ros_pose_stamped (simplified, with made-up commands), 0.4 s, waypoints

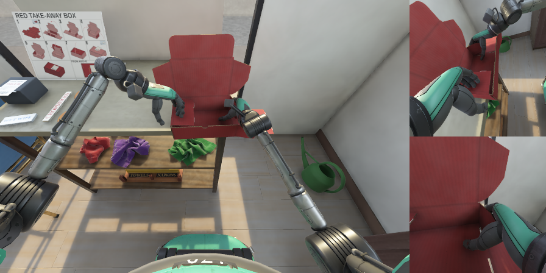R 611 -92 842, 44 47 -76, 87 -42 25, 75, tips 25 7 125, 20 99 125, 4 94 125, -12 90 122, -28 91 108. L 509 116 912, -9 -6 -99, -57 82 0, 52, tips 15 -12 124, 21 -82 126, 4 -76 124, -12 -84 121, -27 -85 109. Base. Head 0 45. Camera 133 0 1286, 62 0 -79, 0 -100 0
right_pose: {position: {x: 0.6111, y: -0.0917, z: 0.8421}, orientation: {x: -0.772, y: -0.533, z: -0.338, w: 0.073}}
right_gripper: {position: 0.0751}
right_thumb: {thumb_x: 0.0249, thumb_y: 0.0066, thumb_z: 0.1254}
right_index: {index_x: 0.0205, index_y: 0.0991, index_z: 0.1246}
right_middle: {middle_x: 0.0037, middle_y: 0.0944, middle_z: 0.1254}
right_ring: {ring_x: -0.0124, ring_y: 0.0901, ring_z: 0.1217}
right_little: {little_x: -0.0276, little_y: 0.0914, little_z: 0.1081}
left_pose: {position: {x: 0.5094, y: 0.1159, z: 0.9117}, orientation: {x: 0.296, y: -0.954, z: 0.015, w: 0.053}}
left_gripper: {position: 0.0522}
left_thumb: {thumb_x: 0.0152, thumb_y: -0.0117, thumb_z: 0.1244}
left_index: {index_x: 0.0210, index_y: -0.0819, index_z: 0.1259}
left_middle: {middle_x: 0.0043, middle_y: -0.0759, middle_z: 0.1242}
left_ring: {ring_x: -0.0123, ring_y: -0.0837, ring_z: 0.1212}
left_little: {little_x: -0.0272, little_y: -0.0846, little_z: 0.1094}
base: {forward: 0.0000, left: 0.0000, turn_left: 0.000}
head: {pan: 0.001, tilt: 0.781}

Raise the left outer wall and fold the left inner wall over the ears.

right_pose: {position: {x: 0.6108, y: -0.0906, z: 0.8301}, orientation: {x: -0.771, y: -0.537, z: -0.335, w: 0.067}}
right_gripper: {position: 0.0818}
right_thumb: {thumb_x: 0.0150, thumb_y: -0.0016, thumb_z: 0.1245}
right_index: {index_x: 0.0209, index_y: 0.0949, index_z: 0.1255}
right_middle: {middle_x: 0.0038, middle_y: 0.0940, middle_z: 0.1254}
right_ring: {ring_x: -0.0124, ring_y: 0.0904, ring_z: 0.1217}
right_little: {little_x: -0.0275, little_y: 0.0922, little_z: 0.1082}
left_pose: {position: {x: 0.5275, y: 0.1188, z: 0.8945}, orientation: {x: 0.071, y: -0.993, z: 0.090, w: 0.012}}
left_gripper: {position: 0.0553}
left_thumb: {thumb_x: 0.0152, thumb_y: -0.0123, thumb_z: 0.1244}
left_index: {index_x: 0.0210, index_y: -0.0808, index_z: 0.1259}
left_middle: {middle_x: 0.0039, middle_y: -0.0823, middle_z: 0.1270}
left_ring: {ring_x: -0.0123, ring_y: -0.0824, ring_z: 0.1216}
left_little: {little_x: -0.0271, little_y: -0.0841, little_z: 0.1094}
base: {forward: 0.0001, left: 0.0000, turn_left: 0.000}
